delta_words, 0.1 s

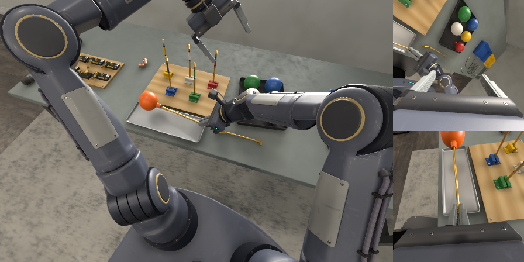R 23 603 419, -61 76 24, 36 -1 93, 3. L 90 318 493, 61 78 -12, 77 -55 31, 110. Camera 689, 0 85 53, 100 0 0

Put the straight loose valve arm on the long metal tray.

R left 20 down 25 away 9 tipnear 1 ccw 2 tipright 2 close 3 L right 0
